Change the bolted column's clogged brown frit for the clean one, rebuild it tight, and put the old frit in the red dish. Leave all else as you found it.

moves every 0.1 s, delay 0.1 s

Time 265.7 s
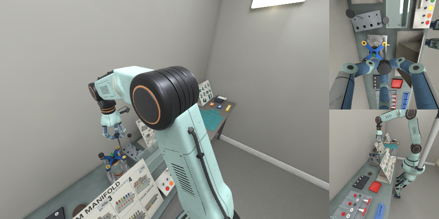C532 R438604355500600501529501404023t500480646i517510646m484509646e501522298

hold
R500501500
hold
hold
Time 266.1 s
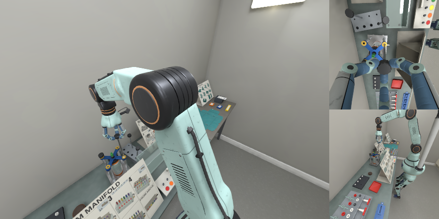C532 R438605355500600501529501404023t500480646i517510646m484509646e501523298

R500505500
R500511500i479488488m522489487
R499515501
R499519501
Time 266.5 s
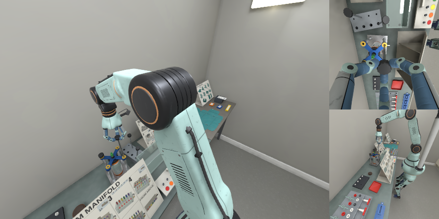C532 R437609355500600501529501404023t500480646i517510646m484509646e500523299

R499528501
R500535500
R500540500
R500542500
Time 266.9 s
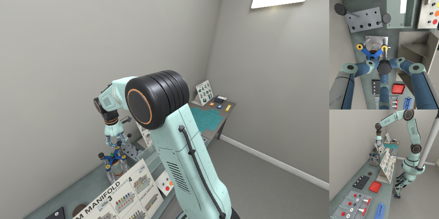C532 R437622355500600501529501404023t500480646i517510646m484510646e497525301

R500541500
R500538500
R501533499
R501525500
